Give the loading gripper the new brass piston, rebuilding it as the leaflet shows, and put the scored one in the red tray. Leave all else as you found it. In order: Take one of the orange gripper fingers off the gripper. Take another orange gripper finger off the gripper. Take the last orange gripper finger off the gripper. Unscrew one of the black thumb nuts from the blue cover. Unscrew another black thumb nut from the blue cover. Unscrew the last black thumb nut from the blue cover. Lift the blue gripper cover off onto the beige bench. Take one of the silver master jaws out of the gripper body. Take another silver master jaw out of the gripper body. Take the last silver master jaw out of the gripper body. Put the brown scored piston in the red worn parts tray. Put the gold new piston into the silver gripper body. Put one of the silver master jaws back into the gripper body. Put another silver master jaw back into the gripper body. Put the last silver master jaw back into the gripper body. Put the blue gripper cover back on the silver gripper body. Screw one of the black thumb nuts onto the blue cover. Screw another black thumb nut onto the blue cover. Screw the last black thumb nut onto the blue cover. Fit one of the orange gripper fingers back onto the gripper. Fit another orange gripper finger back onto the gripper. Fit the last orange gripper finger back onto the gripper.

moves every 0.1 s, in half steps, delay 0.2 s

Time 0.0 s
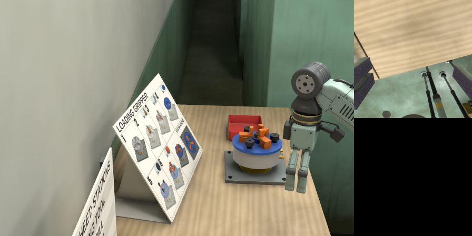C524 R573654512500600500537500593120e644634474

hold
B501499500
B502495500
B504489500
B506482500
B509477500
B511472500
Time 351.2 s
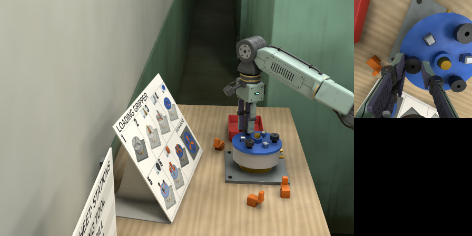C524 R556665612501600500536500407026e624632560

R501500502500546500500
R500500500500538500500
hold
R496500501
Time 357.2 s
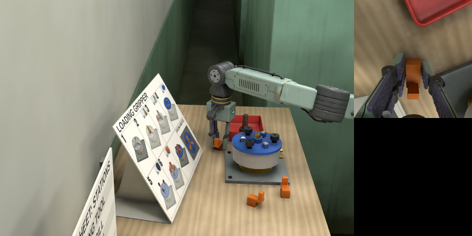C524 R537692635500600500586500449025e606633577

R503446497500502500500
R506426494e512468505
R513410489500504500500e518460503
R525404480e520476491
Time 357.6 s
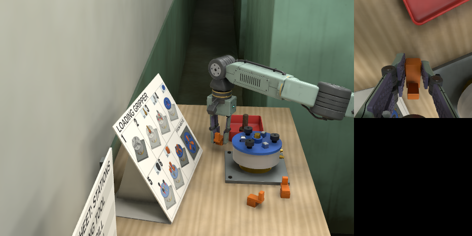C524 R537685635500600501586500449025e606631578

R538412469500502500500e529484478
R550422459499502498500e541478470
R562436449499504498500e554474460
R570452442499504498500e562486451
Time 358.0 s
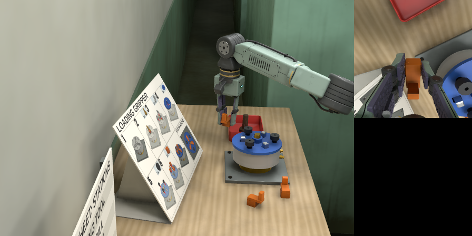C524 R543666630499600501585501447025e611626576

R576472436499504498500e564508442
R578488435e569516440
R572508442499502498500e567518445
R558524452499502498500e557522455
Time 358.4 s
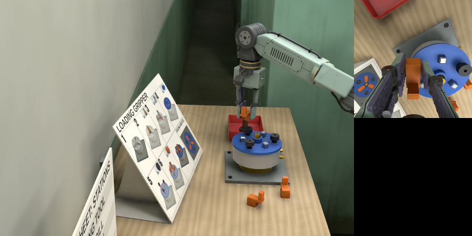C524 R558657618499600500583501445025e623623566

R533532473e533522471
R513532489e512518486
R502520499e501508496
Re500500500
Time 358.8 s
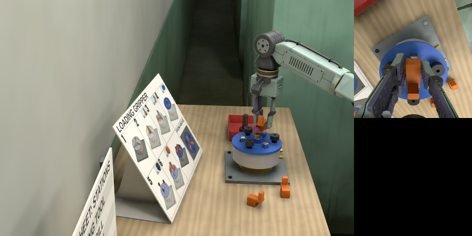C524 R568662609500600500583500444025e635627556

hold
hold
R500502500500502500500
R500504500
R500510500
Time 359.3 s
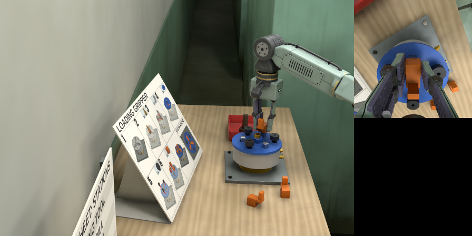C524 R568663609500600500583500444025e635628556

R500514500
R500516500
R499518498
R500520500
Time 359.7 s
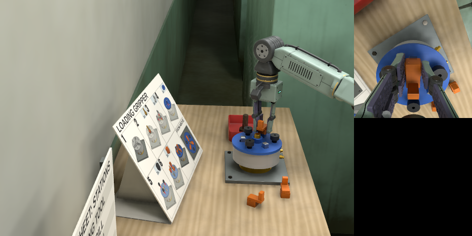C524 R568665610500600500582500443025e635629555

R500518500
R500510500
hold
hold
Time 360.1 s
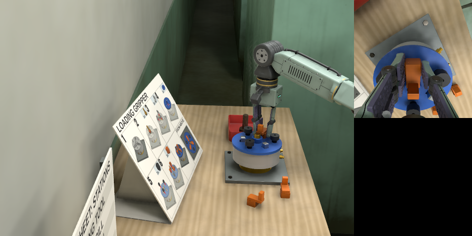C524 R568668609500600500582500443025e635631554

R500502500
R500496500
R500494500
hold
hold
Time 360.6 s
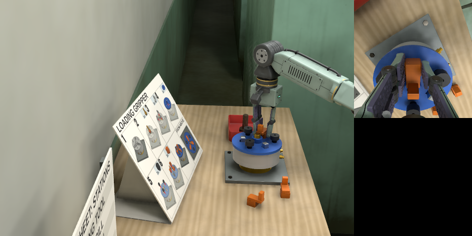C524 R568668609500600500582500443025e635631554

R500496500
R500498500500500500515
R500500500500500500507
hold
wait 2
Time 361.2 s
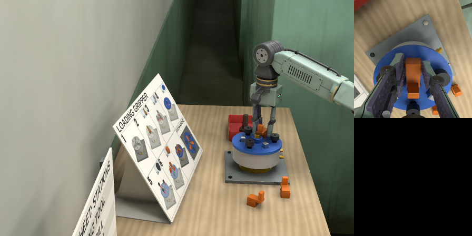C524 R568668609500600500582500443028e635631554

R500500500
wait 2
R500486500e503488503
R500468500e502480508
R500440500e502470512
R502428493500498500500e502468514
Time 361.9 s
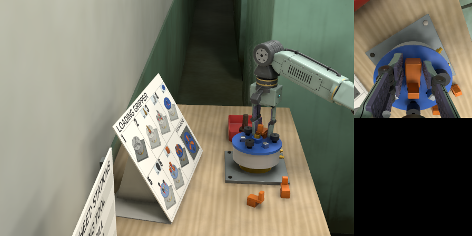C524 R568667609500600500582500443032e635630555

R508440460500488500500e525474500
R517468421500478500500e547492483
R522498397500474500500e562508470
R522518390500472500500e563518467
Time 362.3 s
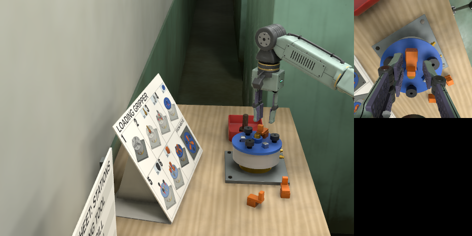C524 R568655606500600500584500446032e637624556

R521534393500472500500e561526468
R520542397500472500500e556530472
R521552401500472500500e553532475
R520560412497472499500e550526480
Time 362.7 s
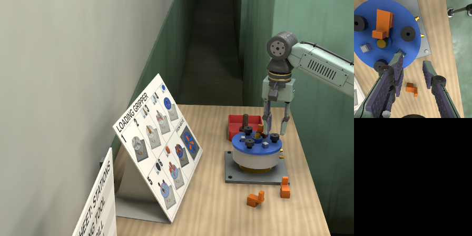C524 R572657585500600501593500463032e649628550

R516572426497474499500e551508488
R512576444498476501500e541506491
R508564464500480500500e525514492
R502542487500488500500e511514494
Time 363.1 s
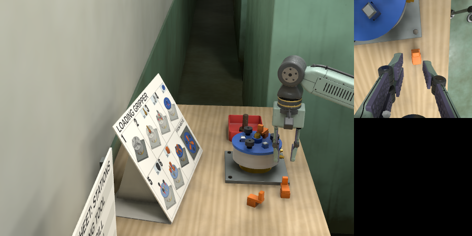C524 R576669566500600501598500482032e660633545

R501520496
hold
R500500500
hold
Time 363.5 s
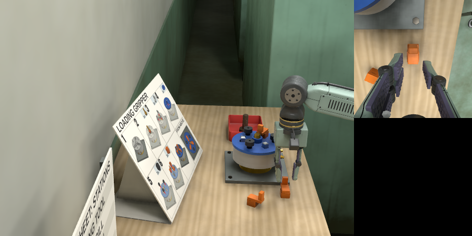C524 R577679561500600501600500492032e664635544

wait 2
R501514502
R499532503
R501550502
R500556500
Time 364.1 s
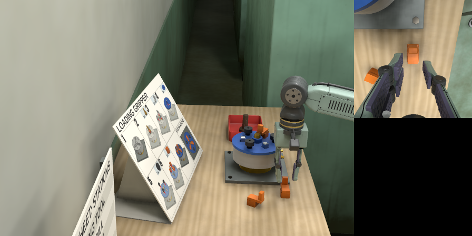C524 R577680561500600500600500492032e664635544

R500548500e505520494
R500530500
R500514500
R500504500
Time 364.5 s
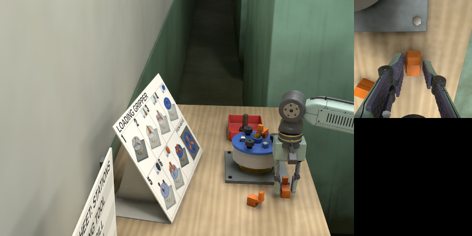C524 R577690562500600500600500492032e664641543

hold
R500500500500500500484
hold
hold
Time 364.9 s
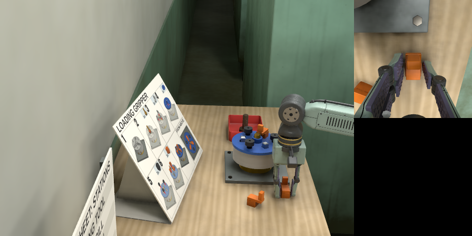C524 R577692562500600500600500492032e664641542

hold
hold
hold
hold
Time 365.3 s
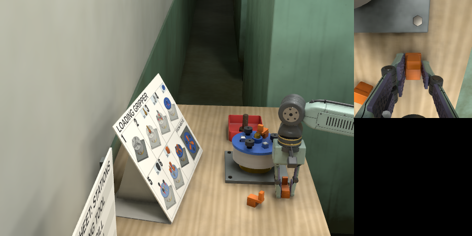C524 R577692562500600500600500492025e664641542

hold
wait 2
R500488500
R501472502
R497448505500490500500
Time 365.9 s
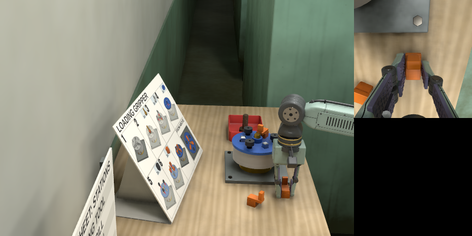C524 R577692562500600500600500492025e664641542

R495430512500480500500e493458513
R491416524500472500500e487442519
R485414538500470500500e476442522
R478418555500468500500e464450524
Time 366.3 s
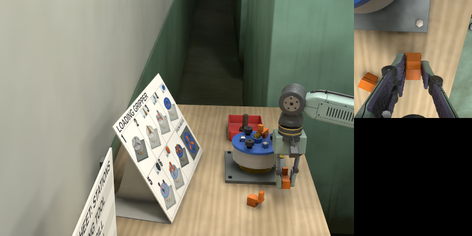C524 R577685562500600500600500497025e664637544

R473428567500468500500e450474520
R472440576500468500500e440490517
R469454581500468500500e434498517
R470476577500470500500e441494519
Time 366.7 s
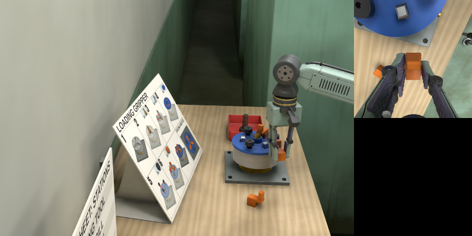C524 R573666574500600500598500521025e657627548

R474500565500476500500e455492518
R485516538500486500500
R494522514
R501518502
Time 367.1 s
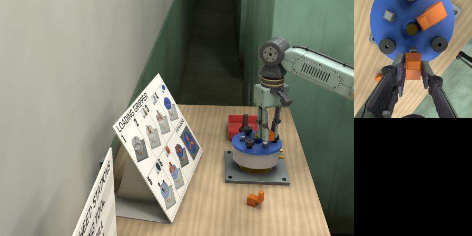C524 R567660589500600500591500541025e645625552

hold
R500500500
hold
hold
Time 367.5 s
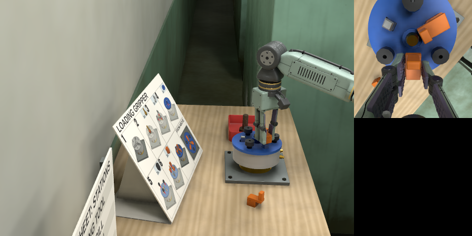C524 R566664591500600500590500543025e644627552

hold
R499502498500498500500
R497504499
R498510501
R500512500
R500516500
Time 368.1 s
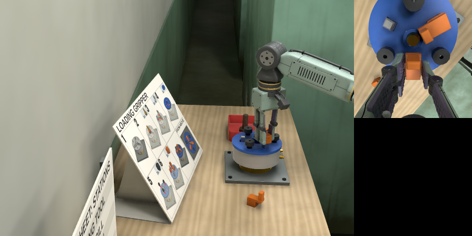C524 R566664591500600500590500544025e644627552

R500518500
R500520500
R500518500
hold
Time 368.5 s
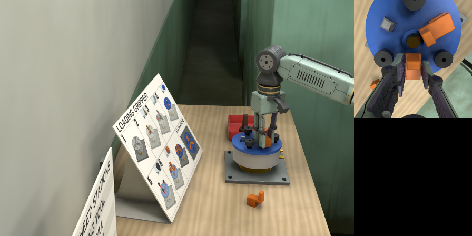C524 R566667591500600500590500544025e644629551

hold
R499502498e503494501
R500496500e503490503
R500494500
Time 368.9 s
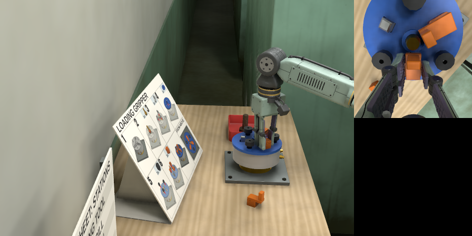C524 R566668591500600501590500544025e644629551

hold
hold
R500496500
R500498500500500500515
R500498500500500500507
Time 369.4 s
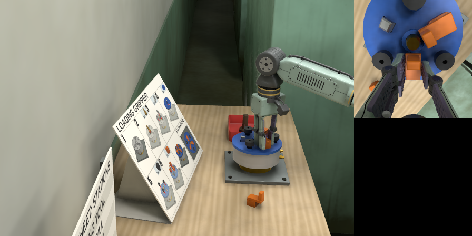C524 R566668591500600500590500544025e644629551

hold
hold
R500502500
hold
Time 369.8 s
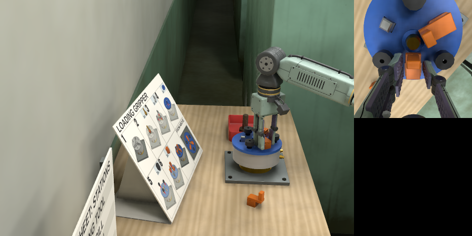C524 R566668591500600500590500544032e644628551

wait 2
R500484500
R500466500
R499438498
R498424492500496500500e485488511
R487448458500484500500e494492506
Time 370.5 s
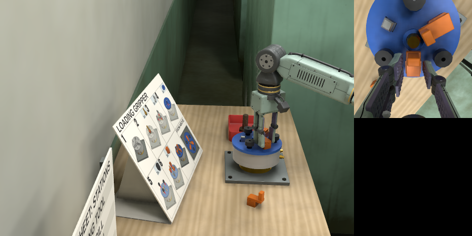C524 R566665591500600500590500544032e644627552

R473494422500474500500e504500499
R467532401500466500500e508510493
R469554401500466500500e505522488
R470566407498466501500e502530487
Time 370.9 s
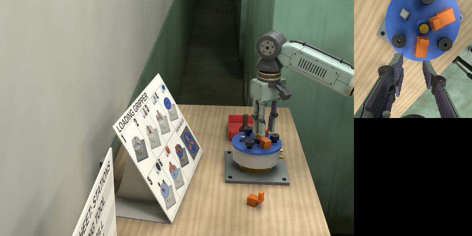C524 R563655583500600501585500552032e643625553

R470570407498466501500e498534486
R473570414498468501500e494534489
R476568424498470501500e495532491
R483556445498478501500
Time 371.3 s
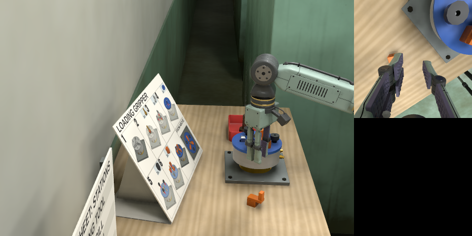C524 R557667563500600501570499571032e642631551

R489538466498486501500
R495520485
R499506496499498503500
hold
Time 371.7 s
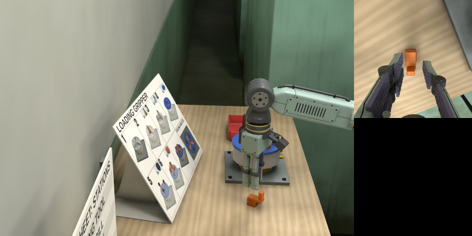C524 R553678551500600501558499582032e641636550

hold
R498516501
R498532501
R500550500
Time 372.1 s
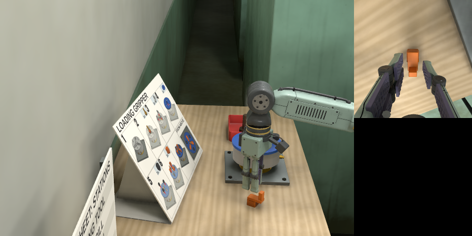C524 R553679551499600500557500582032e641637549

R500556500500498500500e506522492
R500548500
R500532500
R500514500
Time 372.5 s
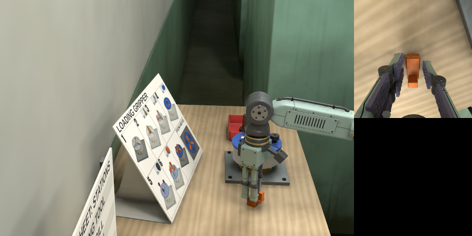C524 R553686551499600500557500582032e642641548

hold
hold
R500500500500500500484
hold
hold
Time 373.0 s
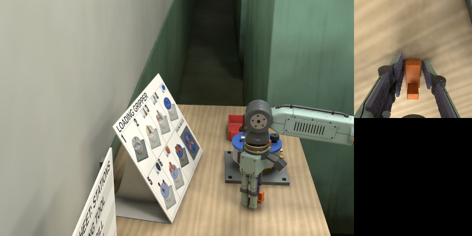C524 R553692551499600500556500583032e642643547

hold
hold
hold
hold
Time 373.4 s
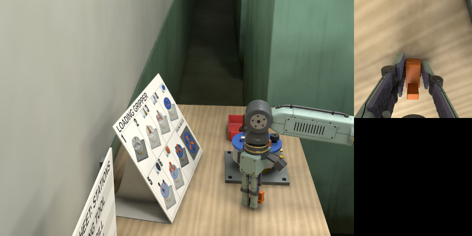C524 R553692551499600500556500583026e642643547

hold
hold
hold
R500486500
R499468504500498500500
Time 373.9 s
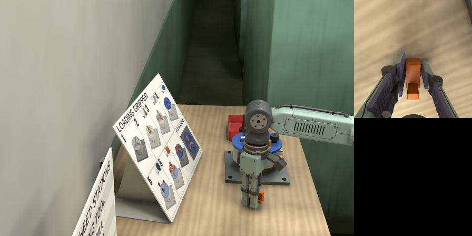C524 R553692551499600500556500583025e642643547

R500440519500490500500
R499420536500484500500e490454516
R497412558499478498500e486446523
R496412573500476500500e483446526
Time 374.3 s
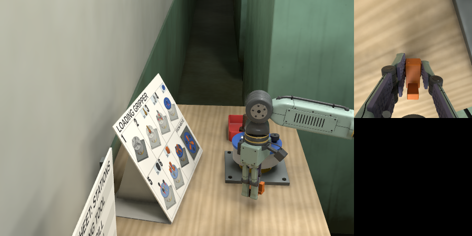C524 R552684553499600500552500585025e642640548

R496416585500474500500e479452528
R497422589500474500500e477456528
R497430595502476499500e469472527
R496438600502476499500e458490526
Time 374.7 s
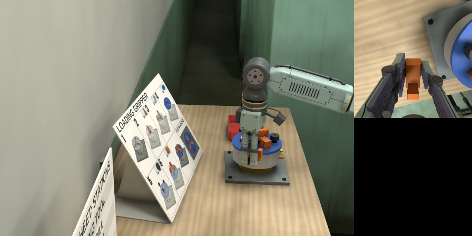C524 R552666568499600499537501593025e639630553

R495452604502476499500e454496527
R495468609500474500500e455494529
R495508590500476500500e471496520
R496542568500480500500e487496511
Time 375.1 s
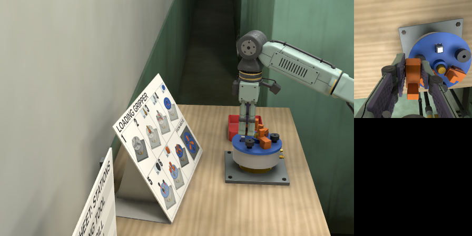C524 R551654589499600500520500598025e631626559

R498552534502488499500
R500542513
R500524500
hold
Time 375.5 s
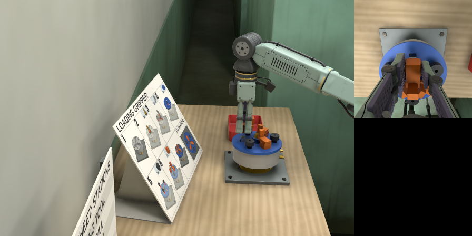C524 R551661602500600500508501600025e627625562

hold
hold
R499502498500498500500
R499504496
R499510498
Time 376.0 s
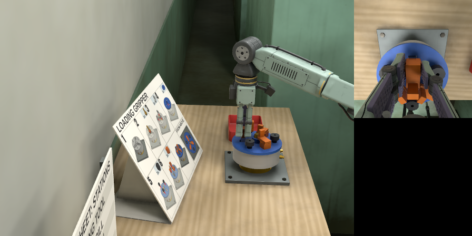C524 R551663601500600500508500600025e627627560

R500514500
R500516500
R500518500
R500518500
